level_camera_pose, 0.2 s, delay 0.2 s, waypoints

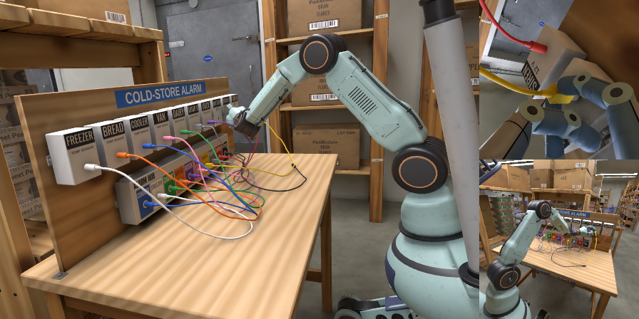R -38 155 1315, -20 -4 98, -98 2 -20, 19, tips 0 28 102, 12 -1 142, -12 0 142. Base. Camera 371, -2 26 97, 100 8 0
R491539579480496598402502480019t500500500i500500500m500500500 B500500500

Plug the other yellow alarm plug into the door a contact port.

R489539579480496598402502480022i473500484m526497484
